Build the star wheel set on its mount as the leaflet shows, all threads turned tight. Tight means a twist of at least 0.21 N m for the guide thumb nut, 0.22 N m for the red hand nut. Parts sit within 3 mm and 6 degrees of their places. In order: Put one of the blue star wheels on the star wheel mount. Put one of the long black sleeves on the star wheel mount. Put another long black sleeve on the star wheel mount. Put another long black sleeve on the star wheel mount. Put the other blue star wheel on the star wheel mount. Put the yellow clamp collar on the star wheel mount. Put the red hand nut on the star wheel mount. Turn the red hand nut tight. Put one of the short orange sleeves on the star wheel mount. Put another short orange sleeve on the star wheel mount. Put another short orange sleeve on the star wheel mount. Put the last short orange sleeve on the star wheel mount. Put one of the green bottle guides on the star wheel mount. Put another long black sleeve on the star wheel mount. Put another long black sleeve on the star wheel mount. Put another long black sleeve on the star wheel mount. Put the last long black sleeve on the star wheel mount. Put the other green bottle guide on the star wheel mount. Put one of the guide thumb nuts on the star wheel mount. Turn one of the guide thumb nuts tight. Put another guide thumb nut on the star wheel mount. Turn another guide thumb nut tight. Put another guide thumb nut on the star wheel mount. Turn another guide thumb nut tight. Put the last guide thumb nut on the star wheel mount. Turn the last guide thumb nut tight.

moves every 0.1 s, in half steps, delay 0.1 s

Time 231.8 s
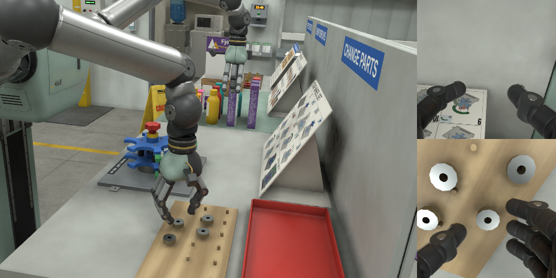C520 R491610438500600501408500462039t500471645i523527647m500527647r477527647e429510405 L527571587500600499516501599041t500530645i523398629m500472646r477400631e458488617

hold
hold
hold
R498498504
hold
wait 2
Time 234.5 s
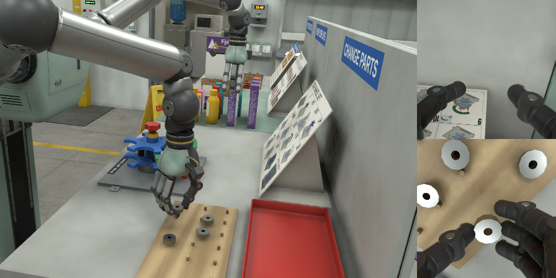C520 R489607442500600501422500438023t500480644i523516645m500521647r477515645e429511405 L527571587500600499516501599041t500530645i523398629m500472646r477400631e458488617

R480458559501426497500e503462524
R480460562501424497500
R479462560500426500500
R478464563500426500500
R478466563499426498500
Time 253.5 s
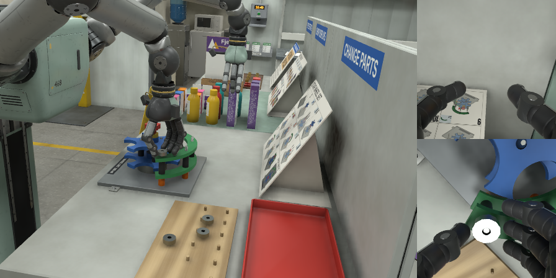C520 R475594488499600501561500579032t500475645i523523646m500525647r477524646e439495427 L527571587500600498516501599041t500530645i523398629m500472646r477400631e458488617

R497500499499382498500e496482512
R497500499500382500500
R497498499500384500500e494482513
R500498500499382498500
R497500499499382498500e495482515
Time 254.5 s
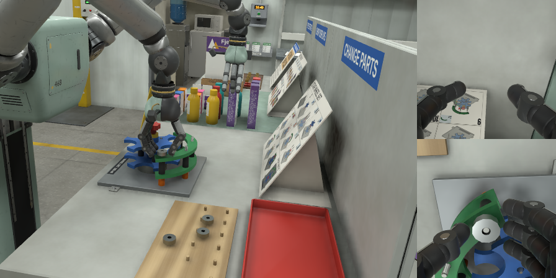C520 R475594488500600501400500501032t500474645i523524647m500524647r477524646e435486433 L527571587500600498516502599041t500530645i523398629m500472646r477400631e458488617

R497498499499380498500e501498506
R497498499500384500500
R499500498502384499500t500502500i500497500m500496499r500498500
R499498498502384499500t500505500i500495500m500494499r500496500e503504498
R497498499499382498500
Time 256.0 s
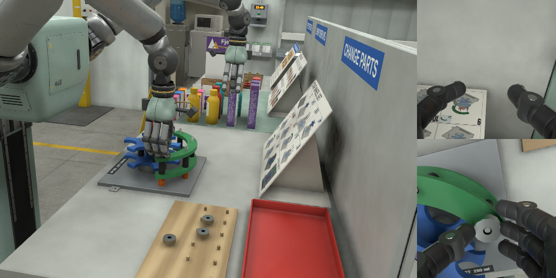C520 R475594488500600501459501409023t500480644i523517646m500520647r477518646e436488431 L527571587500600498516502599041t500530645i523398629m500472646r477400631e458488617

R497500499500620500500t500507497
R497498499498616501500t500508497i500498499m500494498r500498499
R496498498501616502500e509520492
R496498498501618502500m500493498
R494498499500618500500r500499500e508514495
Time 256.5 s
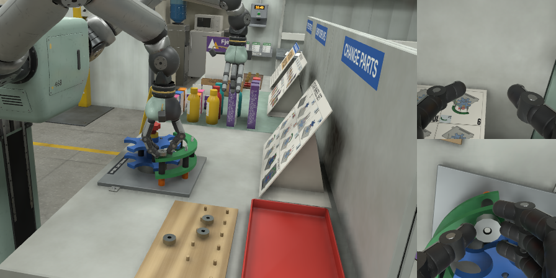C520 R475594488500600501400500496022t500481644i523515645m500520646r477516645e438493428 L527571587500600498516502599041t500530645i523398629m500472646r477400631e458488617

R496498500500616500500t500508498e506506501
R496498500500618500500
R496498500501618502500i500499500e507516496
R496500500501618502500m500492498
R496500500500616500500r500499500
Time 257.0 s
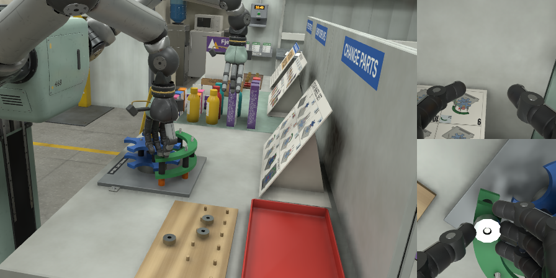C520 R475594488500600501452499588022t500481644i523515645m500520646r477515645e439497426 L527571587500600498516502599041t500530645i523398629m500472646r477400631e458488617

R497498502500616500500e506512499
R497498502501616502500e499492506
R498498501500616500500t500507498i500500501
R498500501500618500500t500506498m500492498r500501501e506510499
R498500501500618500500m500493498
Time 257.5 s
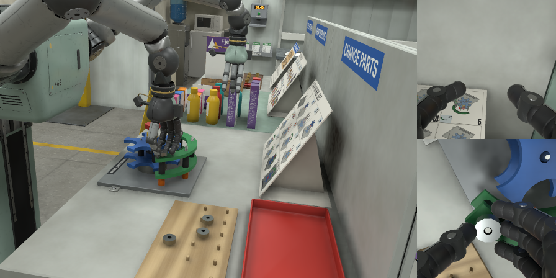C520 R475594488500600500556500583021t500481644i523514645m500520647r477514645e440498426 L527571587500600499516501599041t500530645i523398629m500472646r477400631e458488617

R498498501500598500500t500503499m500496499e505512497
R498500501502556499500t500501500m500499500r500499500e500500500
R498498501502520499500t500499500i500501499m500501500r500499499
Rr500500499
Rt500499500i500502500m500501500r500501500
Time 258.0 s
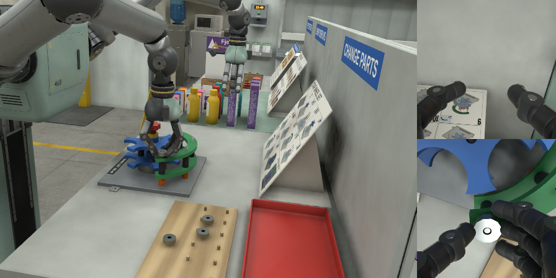C520 R475594488500600501596500527024t500480645i523514645m500521647r477515645e440500425 L527571587500600499516501599041t500530645i523398629m500472646r477400631e458488617

Rm500501500r500502500
R499500498t500496500i500505501m500504500r500505500
Ri500504500m500503500
R497500499500488500500
R497498499500446500500i500504501r500503501e498490508
R497498499499404498500t500499500i500504501r500504501
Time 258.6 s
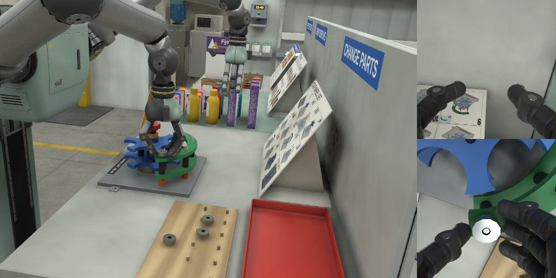C520 R475594488500600501595500530031t500476645i523519645m500524647r477519645e440500425 L527571587500600499516501599041t500530645i523398629m500472646r477400631e458488617

R497498499499386498500i500504501r500504501e496482512
R497498499500384500500t500499500r500503501
R497498499500382500500e495484510
R499500498499384498500
R497498499500382500500e496482512
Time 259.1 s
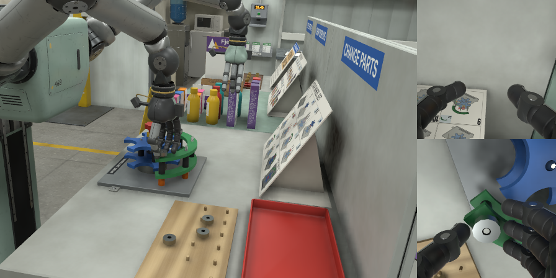C520 R475594488500600501525499597032t500475645i523523646m500525647r477524646e439495427 L527571587500600498516502599041t500530645i523398629m500472646r477400631e458488617

R497498499500380500500
R497498499502384499500e494482513
R498498501502382499500
R497498499499382498500
R497500499499384498500e496482517
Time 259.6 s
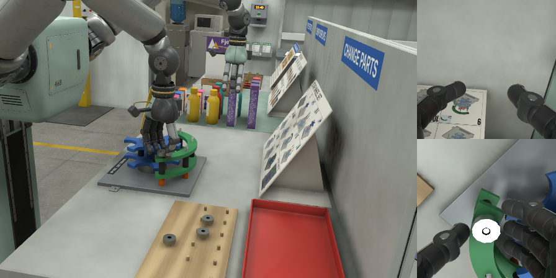C520 R475594488499600501425499566033t500474645i523523646m500525647r477524647e437490430 L527571587500600498516502599041t500530645i523398629m500472646r477400631e458488617

R498500501500382500500
R499498498502382499500e492480517
R497498499502382499500
R497498499501380497500
R497498499499382498500e500498504
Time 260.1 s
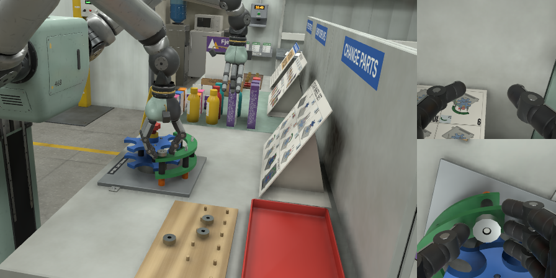C520 R475594488499600501407500463033t500474645i523523646m500525647r477524647e434484434 L527571587500600498516502599041t500530645i523398629m500472646r477400631e458488617

R497498499499382498500t500502500i500499500m500497499r500498500
R497500499500382500500t500505500i500496500m500494499r500495500
R497498499502382499500m500495500e505506497
R497498499502380499500t500504500i500496500m500496500r500496500
R499500498501394497500i500501500m500499500r500500499e503504501
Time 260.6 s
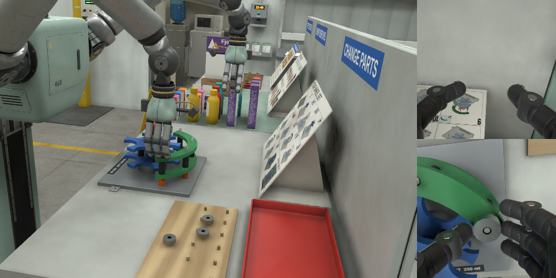C520 R475594488500600501492501400026t500478645i523521646m500521647r477520647e434483435 L527571587500600498516502599041t500530645i523398629m500472646r477400631e458488617

R499500498499438498500t500505498i500499499m500497498r500499499e506508499
R497498499500492500500t500508497i500497499m500496498r500497499
R497498499500552500500t500508497
R499498498500594500500t500508497i500496499m500494498r500496499
R499498498500610500500m500493499
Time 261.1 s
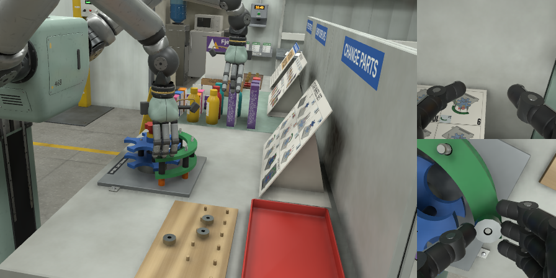C520 R475594488500600501524501403022t500481644i523518645m500521646r477517645e435485433 L527571587500600498516502599041t500530645i523398629m500472646r477400631e458488617

R498498497500614500500i500498500
R498498497501618502500t500508498r500498500
R498498497501618502500m500493498e508520490
R496498498500618500500i500499500
R496498498500616500500
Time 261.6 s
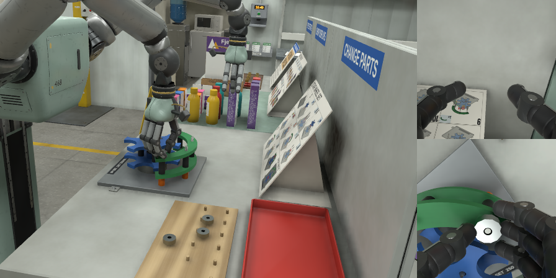C520 R475594488500600501426500433022t500481644i523515645m500520647r477514645e437491429 L527571587500600498516502599041t500530645i523398629m500472646r477400631e458488617

R496498498501616502500t500507497
R496498498501616502500t500506499i500501501m500494499r500501501e508516495
R494498499498618501500t500504499m500495499e506504501
R496498500498620501500i500502501r500502501e506506501
R496500500500618500500t500503499m500496499
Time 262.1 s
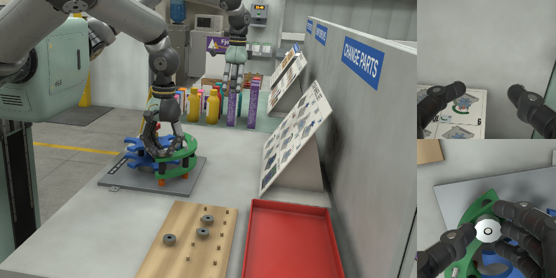C520 R475594488500600501407500536022t500481645i523515646m500520647r477514646e439495427 L527571587500600499516501599041t500530645i523398629m500472646r477400631e458488617

R496500500500616500500t500502499i500502500m500497499r500502500e507518493
R497500499501618502500
R497498499501616502500t500502499e507516493
R497498499500618500500e501498502
R497498499500618500500t500504499m500496499e499492506
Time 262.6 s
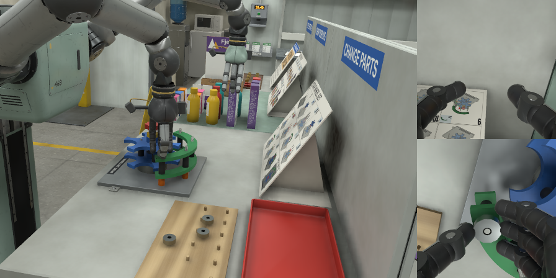C520 R475594488499600501489499599023t500480645i523517646m500520647r477516646e440499425 L527571587500600499516501599041t500530645i523398629m500472646r477400631e458488617

R497498502500618500500t500505499i500499500m500495499r500499500
R498500501500620500500t500506498i500498500r500498500e505510497
R497500499500618500500e502504499
R497498499500608500500t500504499i500499500m500497499r500499500
R498498501500566500500t500501500i500501500m500499500r500501500
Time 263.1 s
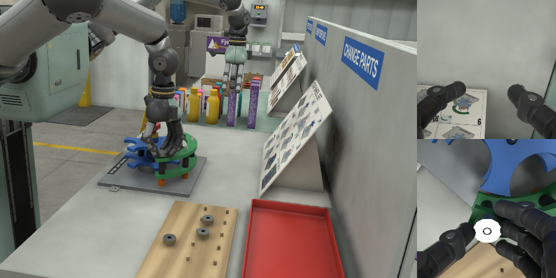C520 R475595488500600500584500554022t500480645i523516646m500520647r477515646e441499425 L527571587500600499516501599041t500530645i523398629m500472646r477400631e458488617

R500498500502524499500t500499500m500500499r500502500
Rt500499500i500502500m500501500
R497500499500500500500t500499500i500502500r500502500
Rt500499500i500503500m500502500r500502500
Rt500496500i500504500m500504500r500504500
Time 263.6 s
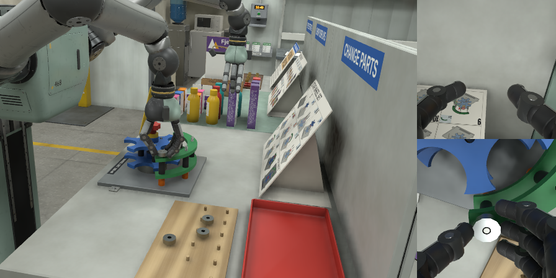C520 R475594488500600501596500526025t500478645i523518646m500521647r477517646e441501424 L527571587500600499516501599041t500530645i523398629m500472646r477400631e458488617

Ri500504500r500505500
R497498499500498500500t500499500i500501500m500499500r500502500
R497498499500462500500t500498500i500503501m500501500r500504501
R497498499500418500500t500497500i500504501m500502500r500505501e497486507
R499498498499394498500
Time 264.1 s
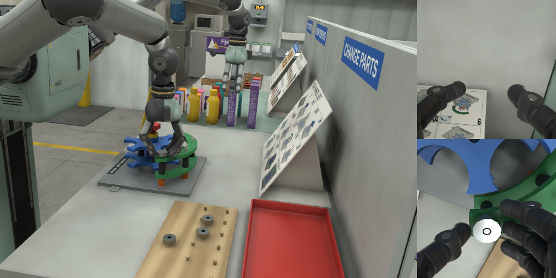C520 R475594488499600501593500538030t500475645i523522646m500523647r477521646e441500425 L527571587500600499516501599041t500530645i523398629m500472646r477400631e458488617

R499498498501388497500e494482509
R500500500500388500500
R500500500500388500500
R500498500500386500500e496484512
R498498501500386500500
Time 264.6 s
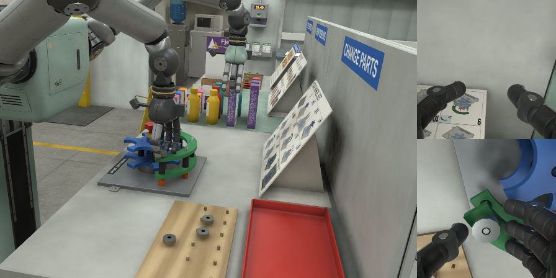C520 R475595488500600501517500599036t500473645i523525647m500526647r477525647e439496427 L527571587500600498516502599041t500530645i523398629m500472646r477400631e458488617

R498498504499386498500e497482514
R498498504502386499500
R497498502500386500500e495482515
R497498502499388498500
R495500503501390497500e495482515
